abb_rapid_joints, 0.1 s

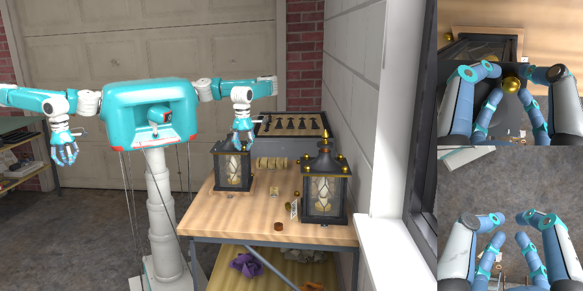R joints 70 100 -66 133 -78 81 -64, 317 -377 225, 0 0 -100, 40 -92 0, 22, tips 0 -18 123, 18 0 124, 0 18 124, -17 0 123. L joints 72 70 -63 108 -87 92 69, 440 301 209, 0 1 -100, 97 25 0, 33, tips 0 23 123, 23 0 123, 0 -23 123, -23 0 123. Torso joints 527. Base. Camera 1685 -244 645, -90 32 -30, 35 94 -6
T_ROB_R: MoveAbsJ [70.2,99.9,-66.2,132.5,-78.0,81.2,-64.3], vmax, fine, tool0;
T_ROB_R: g_MoveTo 22.4;
T_ROB_R: Set_thumb [0.0,-17.8,123.2];
T_ROB_R: Set_index [18.3,0.0,123.5];
T_ROB_R: Set_middle [0.0,18.0,123.6];
T_ROB_R: Set_ring [-17.4,0.0,123.1];
T_ROB_L: MoveAbsJ [72.0,69.5,-62.8,108.1,-86.7,91.8,68.5], vmax, fine, tool0;
T_ROB_L: g_MoveTo 32.6;
T_ROB_L: Set_thumb [0.0,23.3,122.7];
T_ROB_L: Set_index [22.9,0.0,122.8];
T_ROB_L: Set_middle [0.0,-22.7,122.6];
T_ROB_L: Set_ring [-22.9,0.0,122.8];
Set_torso [526.6];
Set_base [0.0,0.0,0.0];

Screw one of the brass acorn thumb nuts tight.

T_ROB_R: Set_thumb [0.0,-18.4,122.6];
T_ROB_R: Set_index [18.2,0.0,123.6];
T_ROB_R: Set_middle [0.0,17.9,123.7];
T_ROB_R: Set_ring [-17.8,0.0,123.2];
T_ROB_L: MoveAbsJ [71.9,69.8,-62.8,108.3,-86.6,91.3,96.4], vmax, fine, tool0;
T_ROB_L: g_MoveTo 32.3;
T_ROB_L: Set_thumb [0.0,22.6,122.7];
T_ROB_L: Set_index [23.1,0.0,122.8];
T_ROB_L: Set_middle [0.0,-23.4,122.6];
T_ROB_L: Set_ring [-22.5,0.0,122.7];
Set_base [0.1,0.0,0.0];
